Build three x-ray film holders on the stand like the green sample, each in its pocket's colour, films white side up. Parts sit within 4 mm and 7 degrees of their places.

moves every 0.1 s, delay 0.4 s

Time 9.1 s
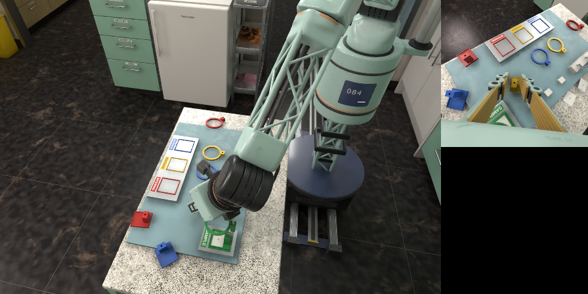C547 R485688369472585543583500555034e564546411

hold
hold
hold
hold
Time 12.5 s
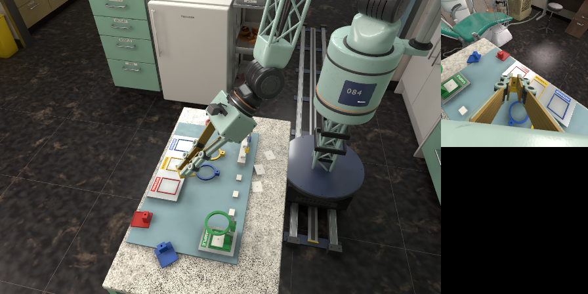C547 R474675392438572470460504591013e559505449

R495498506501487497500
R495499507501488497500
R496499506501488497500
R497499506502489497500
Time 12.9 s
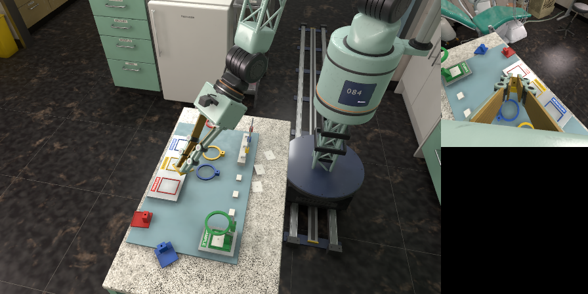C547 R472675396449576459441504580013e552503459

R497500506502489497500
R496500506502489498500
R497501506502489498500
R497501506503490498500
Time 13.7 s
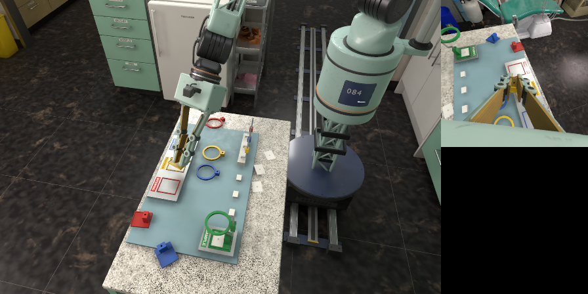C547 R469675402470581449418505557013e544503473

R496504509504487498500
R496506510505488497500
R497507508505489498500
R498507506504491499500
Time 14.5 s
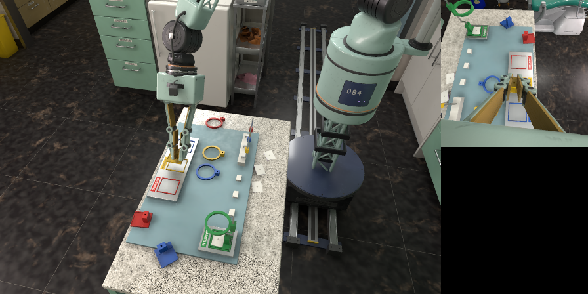C547 R466677408492588452405507529013e535508479

hold
hold
R500505497
R501509494500501499500
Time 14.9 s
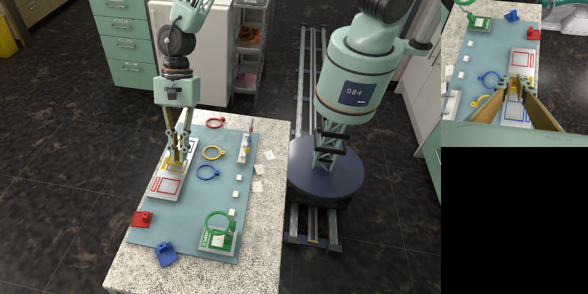C547 R466681409496589455403507521013e533511478

R501509495
R500505498
R498505499
R498506498499500500500
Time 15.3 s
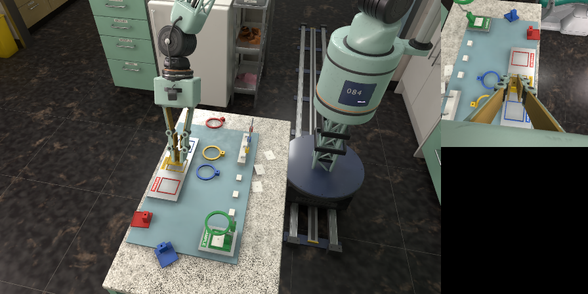C547 R466681409496589455403507521013e533511478

R499508498497500502500
R501509500496500505500
R502509501496500504500
R503508502498500502500
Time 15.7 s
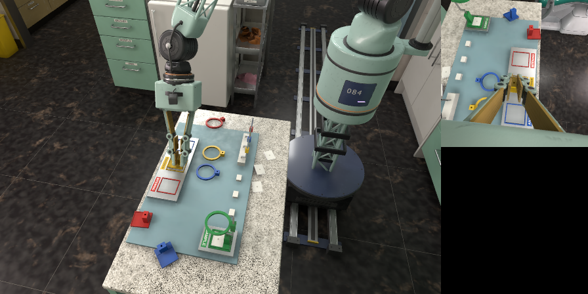C547 R466683408495589455403507523013e533513477

hold
hold
hold
R502502501
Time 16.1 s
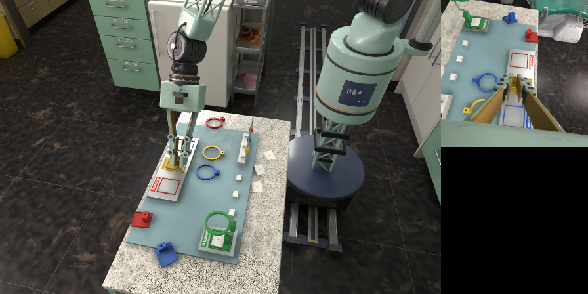C547 R466684408488585449403499523013e532512478

R502498501
R502496501
R501495501
hold
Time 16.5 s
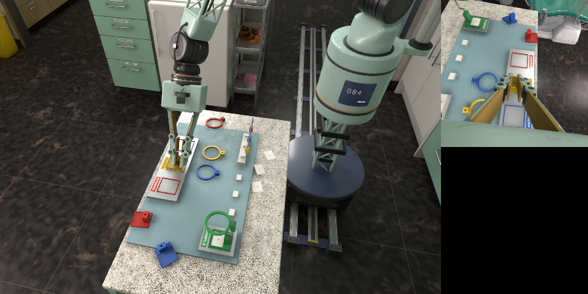C547 R466684408487585449403499522013e533512478

hold
hold
hold
R500499499502499497500
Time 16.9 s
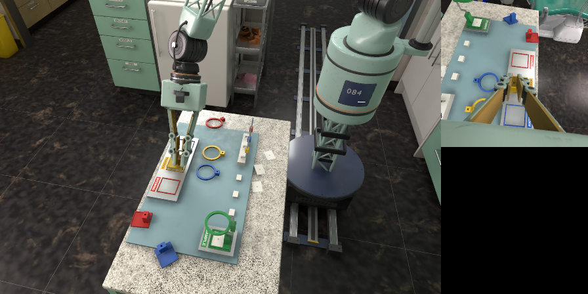C547 R467683408489586450403500522013e533511478

R500500499504500495500
R499501499505500494500
R499501500504500494500
R499502501503500496500
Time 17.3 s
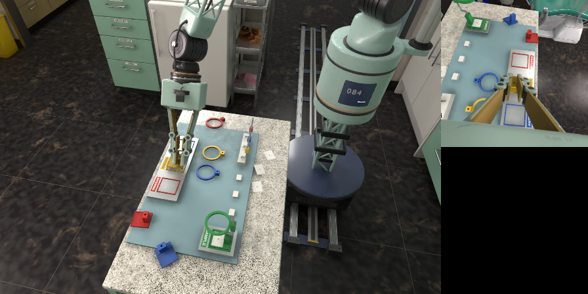C547 R467683408489586450403501522013e533511478

R499503500
R500505499
R499506498499500501500
R500507498497500502500
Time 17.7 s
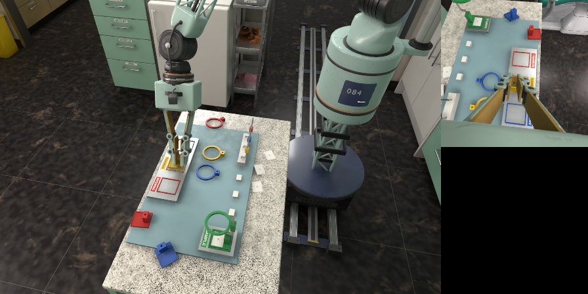C547 R466683408497589455403508522013e533512477

R501508500496500505500
R502509501496500505500
R503508502498500502500
hold
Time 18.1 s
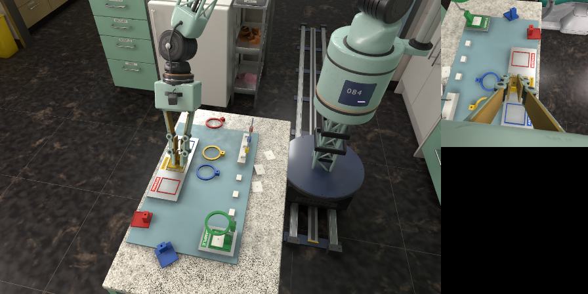C547 R466683408495589455403506523013e533513476

R502506501501500498500
hold
hold
R502501501
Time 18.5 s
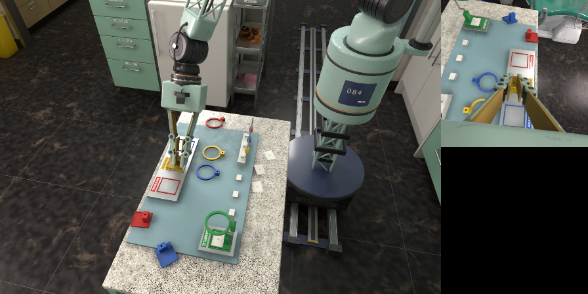C547 R466684408488586450403499523013e533512477

R502497502
R502495502
R501495502
R500497500
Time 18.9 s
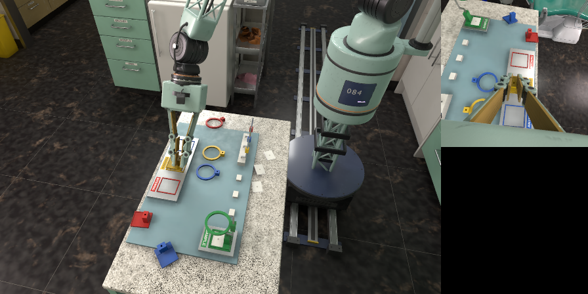C547 R466684408488586450403499522013e533512477

hold
hold
hold
R500500499502500497500
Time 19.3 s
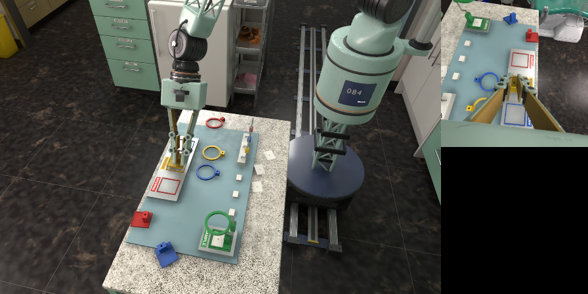C547 R467683408489586450403501523013e533511478

R500500499504500495500
R500501499505500494500
R500502500505500495500
R500503500503500497500
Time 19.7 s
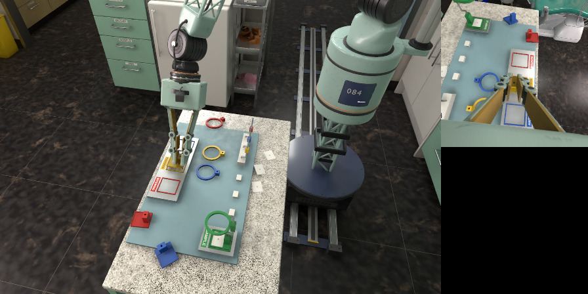C547 R467683408490586451403501523013e534511478

R499503500
R499503499
R499503498
R500504498498500503500
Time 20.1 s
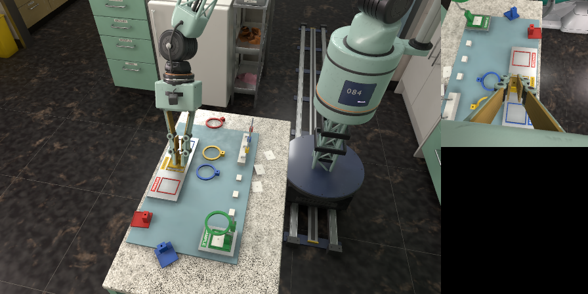C547 R467683408497590456403507523013e533512476

R501505501496500506500
R502506502496500505500
R501505503497500501500
hold
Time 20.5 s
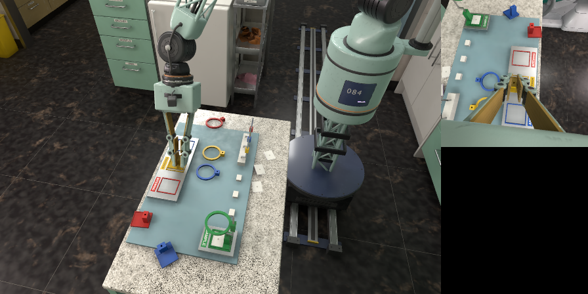C547 R466684408497590457403508523013e532513476

R500505502
hold
hold
R500500502
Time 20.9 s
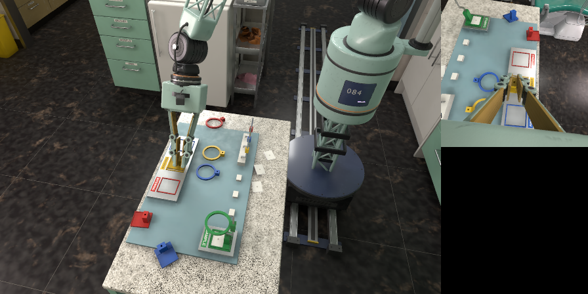C547 R467685408489587451403500523013e533512477

R500496502
R500494501
R500494500
hold
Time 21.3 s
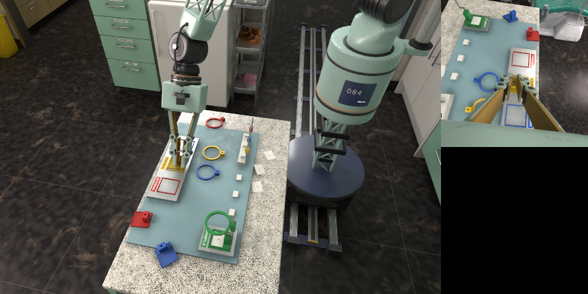C547 R467685408489587451403500523013e533512477

hold
hold
hold
R499499497501498496500
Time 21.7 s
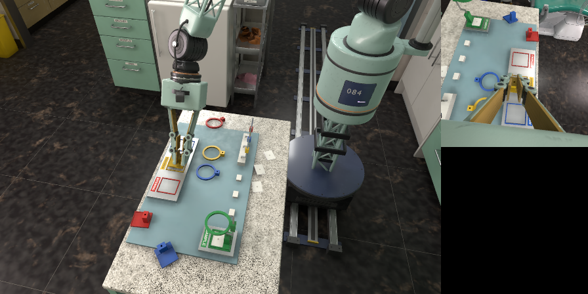C547 R467683408489587452403501523013e534510478

R498499496503497492500
R498502498503498493500
R499503500
R499503499
R499503499499501501500
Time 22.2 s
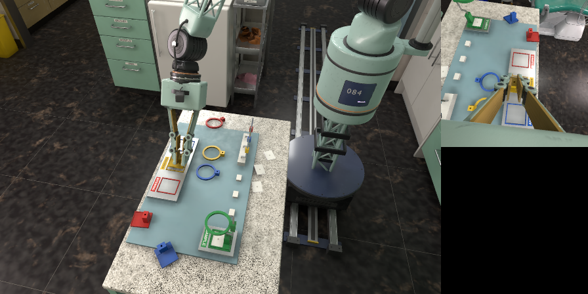C547 R467682408491587452403502522013e534511477

R500504499497500503500
R502504501495500506500
R502504502496500506500
R502504502498500503500
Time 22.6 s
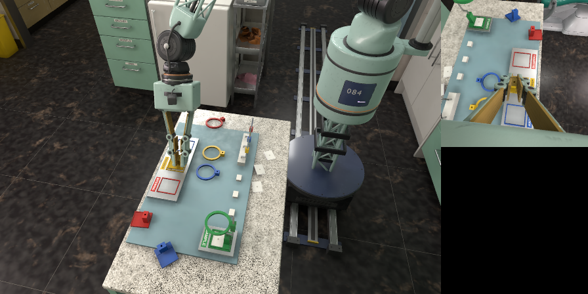C547 R466683407497589454402508521013e532513477

hold
hold
hold
R500502500501500500500
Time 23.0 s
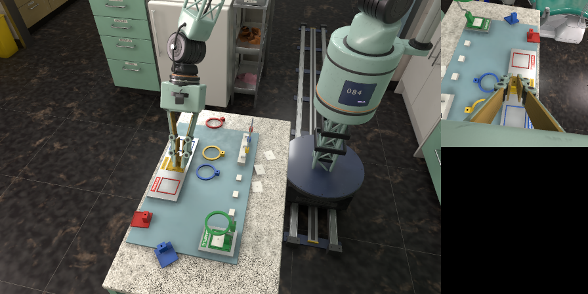C547 R467685407489585449402501522013e532512477

hold
R500501500
R501501500500500500517
hold
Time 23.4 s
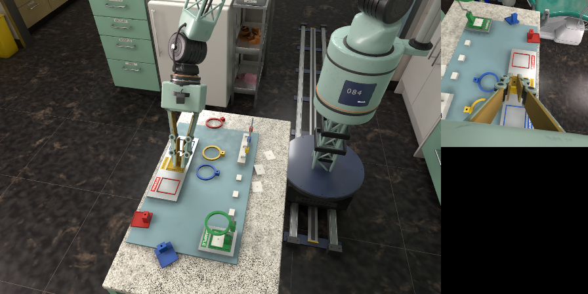C547 R467685408489585448402500521013e532513478

R500500500
hold
hold
hold
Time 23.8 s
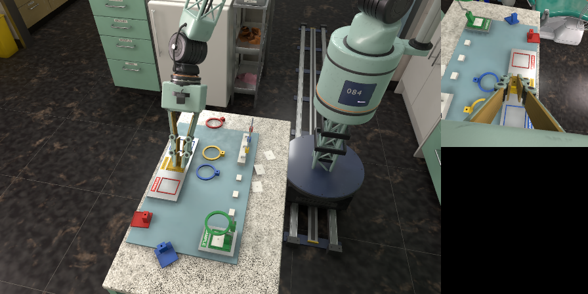C547 R467685408489585448402500521013e532513478

R501491502
R500481502498500500500
R495476494493499501500
R489480481487498502500
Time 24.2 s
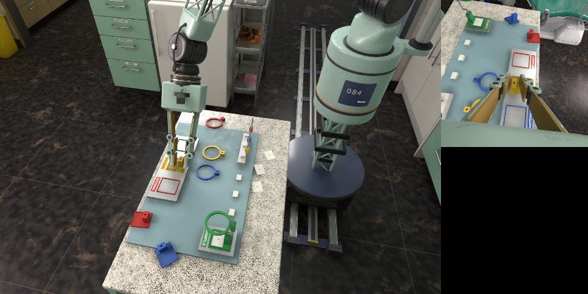C547 R467685408489585448402500521030e532513478

R485485471483498503500
R483487466481498504504
R479489461480498504500
R477492457481497503500
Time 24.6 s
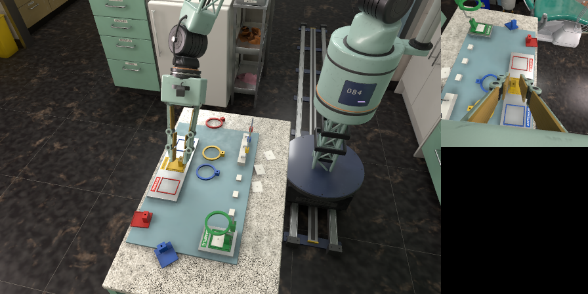C547 R466678407489583445402500521030e534509480

R477495455485497503500
R478498455488498502500
R481501459492499502500
R484505466495499501500
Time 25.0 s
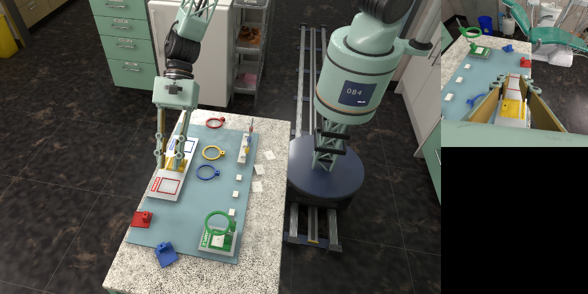C547 R459673393487567427402500517031e528516480

R490509474
R493513482498500501500
R497511490
R499508496
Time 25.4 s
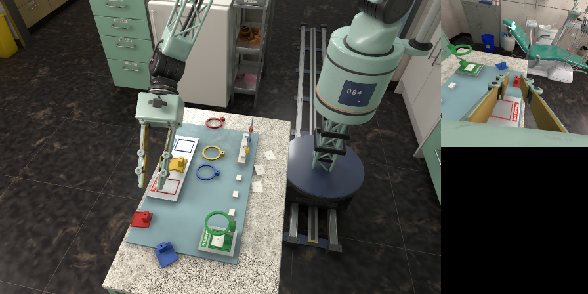C547 R451671377489556418401501513034e522529474

R500504498
hold
hold
hold
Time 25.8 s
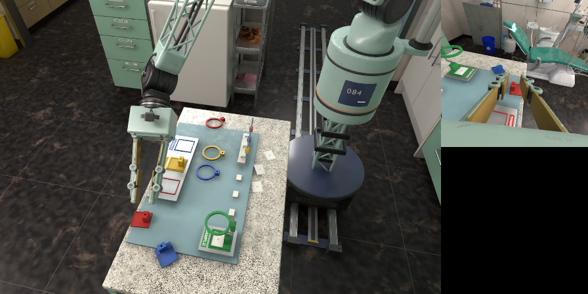C547 R447676367491554416401501511034e519537470

R500508498
R500516495500499500500
R499523492
R499524492
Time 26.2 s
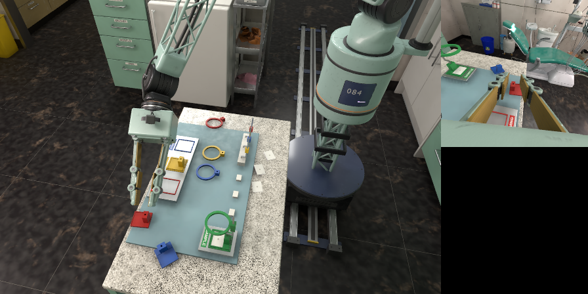C547 R447677367490553416401500512034e519538469

R499518494
R500512497
R500504499
hold
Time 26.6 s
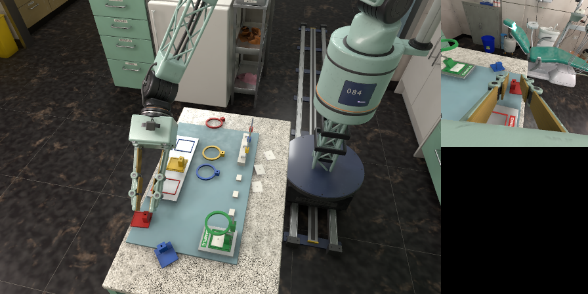C547 R446683365491553416401500511034e517543468

hold
R500500500500500500466
hold
hold
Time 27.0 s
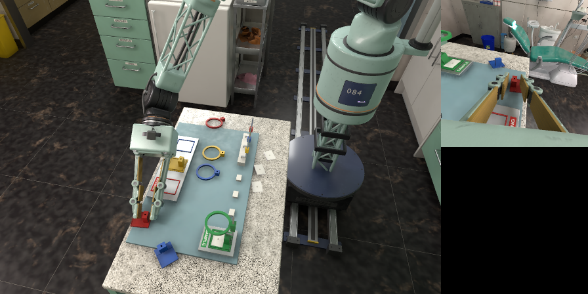C547 R446688363491553416401500511034e516548466

hold
hold
hold
hold
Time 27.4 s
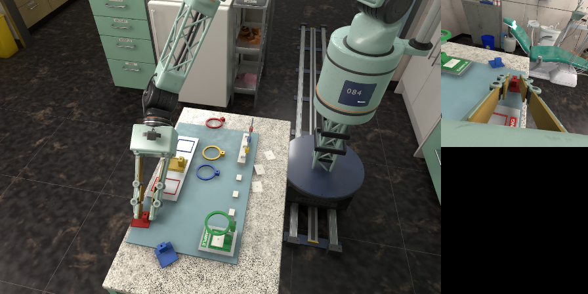C547 R446688363491553416401500511029e516548466

hold
R502489502
R505478507501501499500
R513472521502502498500
R520474532503503497500
